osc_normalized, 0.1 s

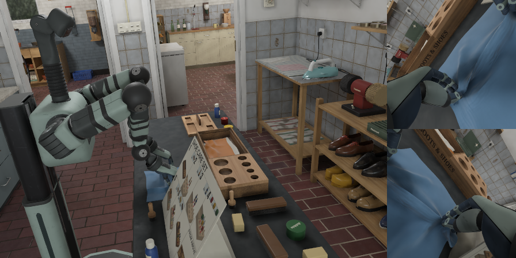R 418 -126 36, 1 0 -100, 100 -2 1, 0, tips 14 36 105, 19 45 106, 2 40 104, -10 38 102. L 408 48 13, -2 0 -100, -100 3 2, 6, tips 14 -33 104, 18 -51 105, 3 -51 105, -10 -52 102. Base. Camera 359 -1210 728, 14 91 -39, 98 -19 -8

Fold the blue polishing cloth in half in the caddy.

[0.000, 0.000, 0.000, 0.000, 0.000, 0.000, 1.00, 0.000, 0.000, 0.000, 0.000, 0.000, 0.000, 0.000, 0.000, 0.000, 0.000, 0.000, 0.000, 0.000, 0.000, 0.000, 0.000, 0.000, 0.000, 1.00, 0.000, -0.013, 0.000, 0.000, 0.006, 0.000, 0.000, 0.006, 0.000, 0.000, 0.013, 0.000, 0.000, 0.000, 0.000]
